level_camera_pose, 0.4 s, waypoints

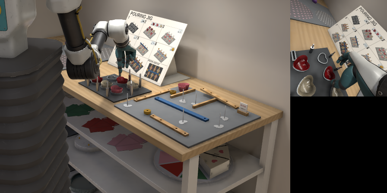R -90 559 1692, 1 100 0, 23 0 97, 57, tips 15 11 124, 24 83 125, 6 83 125, -10 41 65, -21 39 59. Base. Camera 1447, 1 38 92, 100 -1 0
R478640673501600500523500597057t500500500i500500500m500500500r500500500l500500500 B500500500

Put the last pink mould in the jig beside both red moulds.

R493634670500600500549500587058r500499500
